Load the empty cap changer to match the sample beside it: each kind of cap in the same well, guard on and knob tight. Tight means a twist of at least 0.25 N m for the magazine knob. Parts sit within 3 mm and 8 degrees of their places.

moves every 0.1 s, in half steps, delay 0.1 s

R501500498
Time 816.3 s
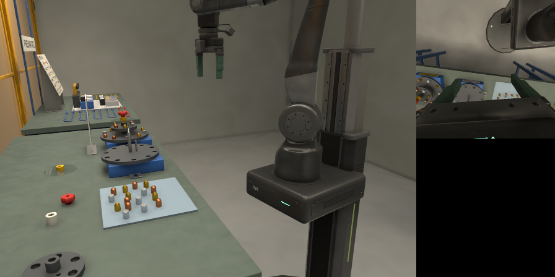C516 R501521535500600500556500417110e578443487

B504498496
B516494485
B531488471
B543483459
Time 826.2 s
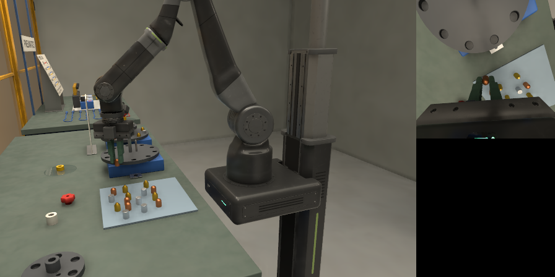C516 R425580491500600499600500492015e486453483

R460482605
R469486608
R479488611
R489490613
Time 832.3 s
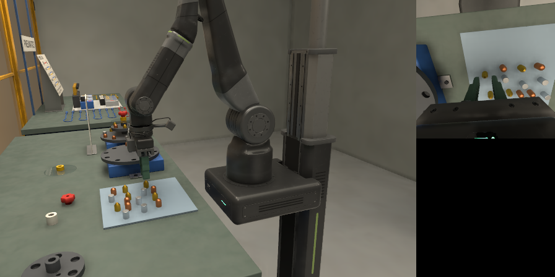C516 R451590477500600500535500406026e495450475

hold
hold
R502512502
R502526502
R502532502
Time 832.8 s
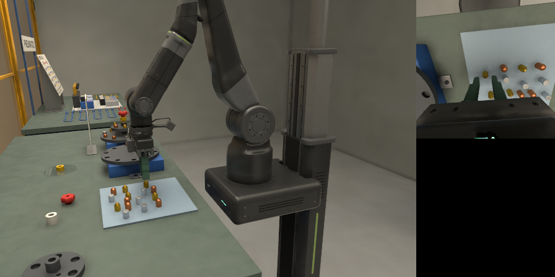C516 R451592477500600500535500406026e492451474

R502528500
R502516500
hold
hold
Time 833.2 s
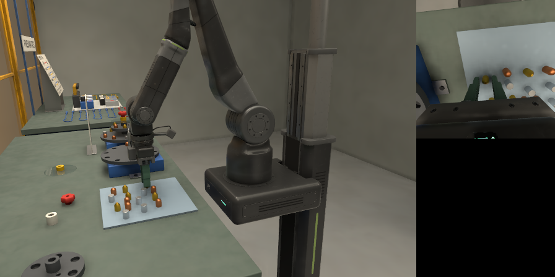C516 R451597477500600500535500406026e487453473

R502498500500500500482
hold
R500500500
hold
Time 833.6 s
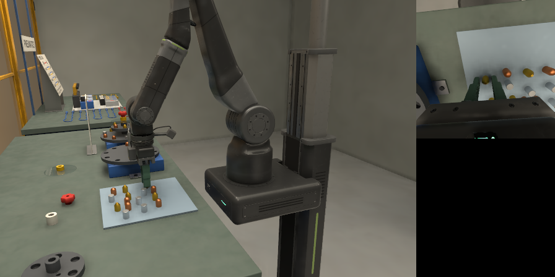C516 R451597477500600500535500406015e487453473

R500498500
R500486500
R500470502
R489454513
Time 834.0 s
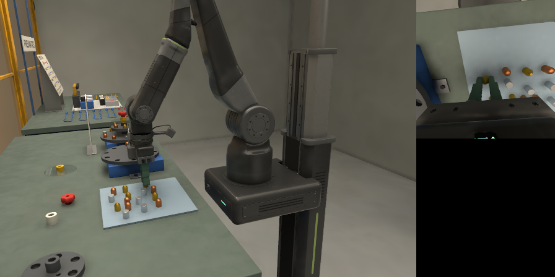C516 R451594477500600500535500406014e490452474

R472446528
R450450548
R434462567
R428472578
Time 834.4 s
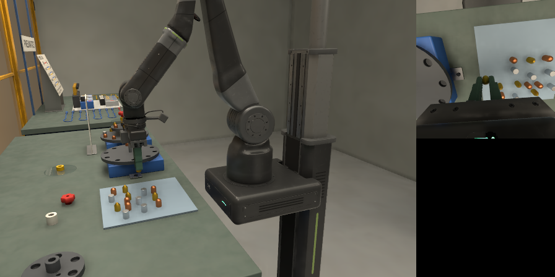C516 R441584487500600500535499406014e494450481

R429478583
R433482585
R437482589
R441484592
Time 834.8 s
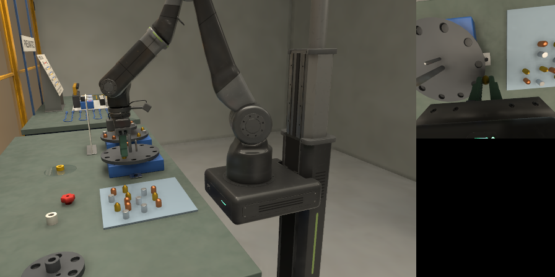C516 R426580505501600500535499406014e486453489

R444486594
R448488596
R454488597
R460492593
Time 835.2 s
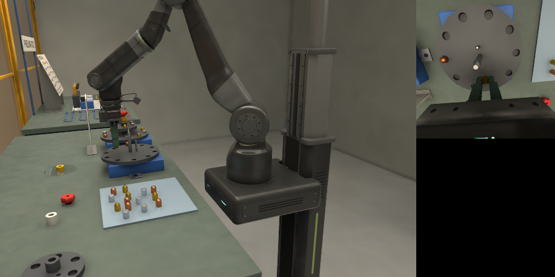C516 R415577526501600500535499406014e478457498

R467498584
R479510557
R492516527
R499512508
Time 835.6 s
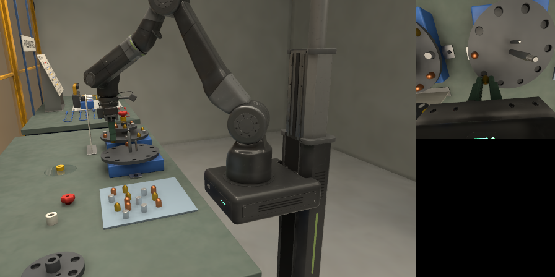C516 R410579539501600500535500406014e473462504

hold
hold
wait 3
R504496496
hold
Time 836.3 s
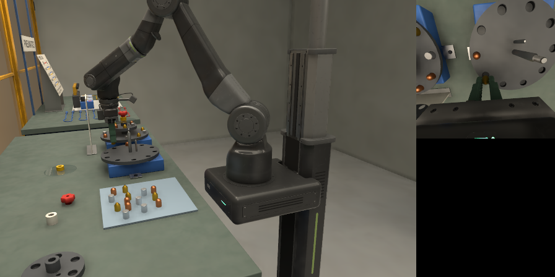C516 R410580539500600500535500406014e472462505

hold
hold
R502508500
R502516500
R502522500
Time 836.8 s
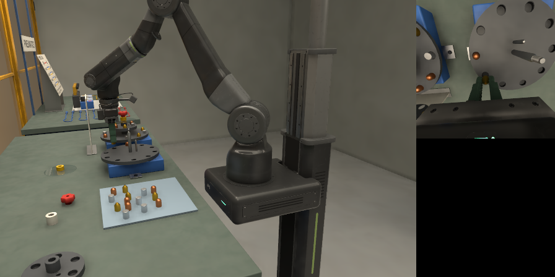C516 R410581539500600500535500406014e471462505

R502522500
R502520500
R502514498500500502514
R502506498500500502510
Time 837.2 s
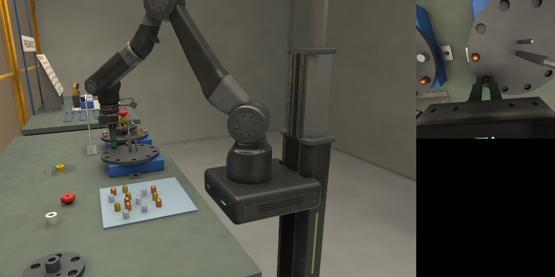C516 R410585539500600500535500406014e469464506

hold
hold
hold
hold
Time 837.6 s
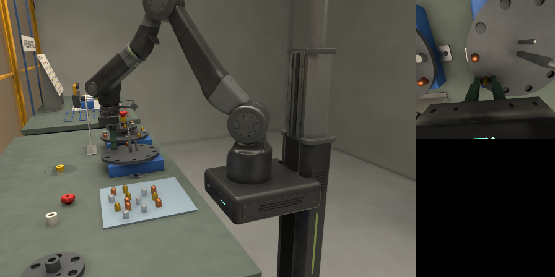C516 R410586539500600500535500406024e469464506

R502494498
R502484498
R504472496
R508466481500500500505
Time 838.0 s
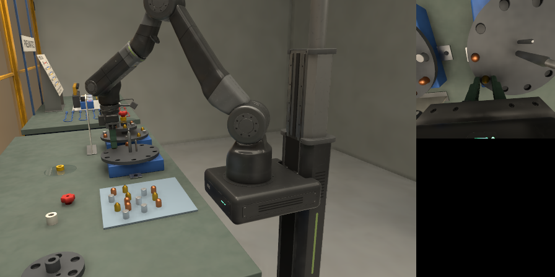C516 R410583539500600500535500406024e471463505

R513466459
R520478429
R526492406
R529500394500500500497
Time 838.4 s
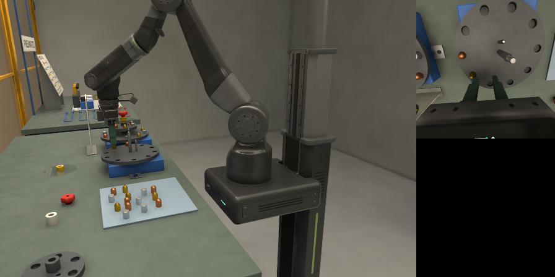C516 R413579525500600500535500406029e477458498

R529504392
R529508392
R529508392
R529508392
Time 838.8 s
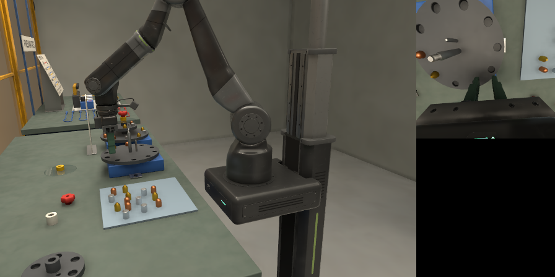C516 R419580502500600500535500406026e481455487

R529508392
R529512394
R529512394
R529512394
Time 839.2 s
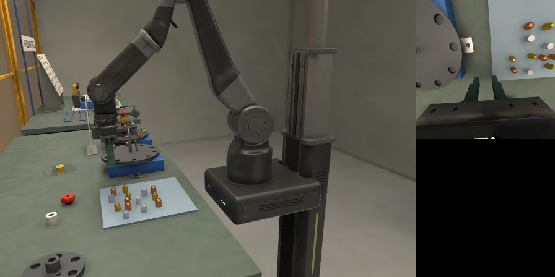C516 R425583479500600501535501406026e485454477

R529514394
R526518400
R523522410
R517524439
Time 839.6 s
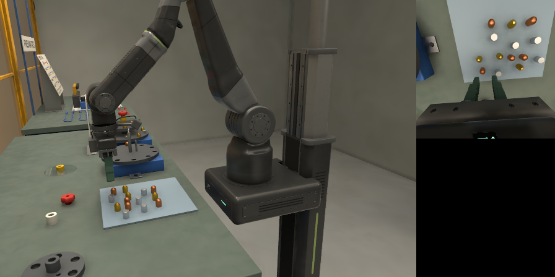C516 R430587458500600501535501406026e486455467

R511524469
R505514490
R502504498
hold
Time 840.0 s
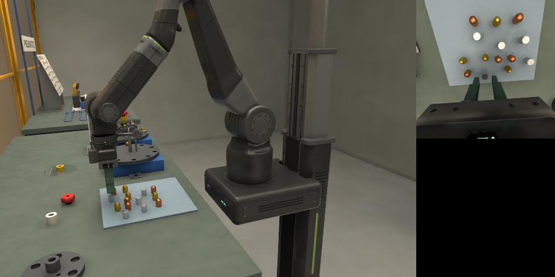C516 R431590454500600500535500406026e485456464

hold
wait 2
R500500504
hold
hold
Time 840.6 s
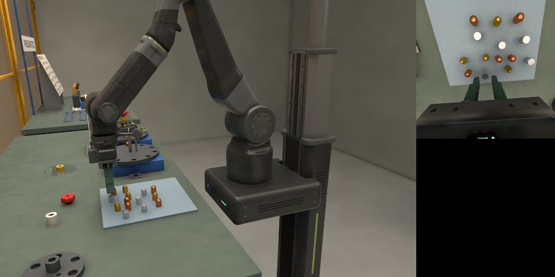C516 R431590454500600500535500406026e484457464

hold
R502512500
R502524500
R502530502
R502528502
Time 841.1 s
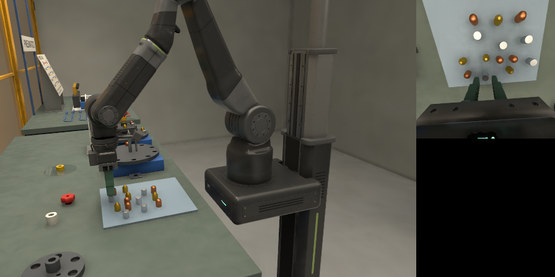C516 R431594454500600500535500406026e481459462

R502516500
hold
hold
R502498502500500500482
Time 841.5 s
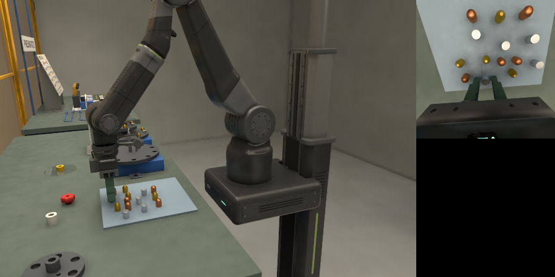C516 R431597454500600500535500406026e480460461

hold
hold
hold
hold
hold
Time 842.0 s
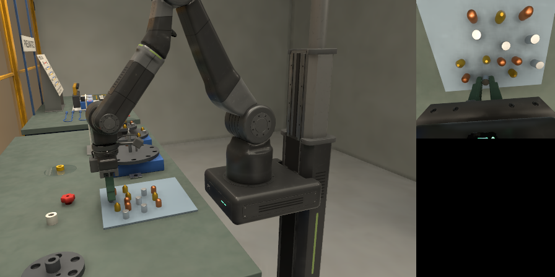C516 R431597454500600500535500406015e480460461

R502498500
R502486500
R500470504
R494452520
R489444539
R479450567
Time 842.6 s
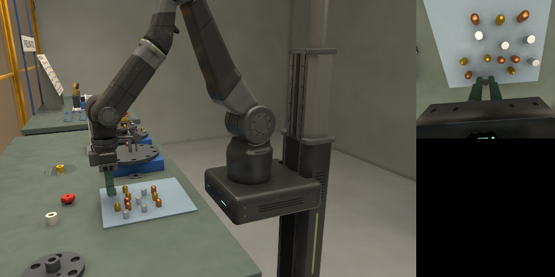C516 R430590457500600500535500406015e485456467

R471462590
R466472604
R466478606
R466480606
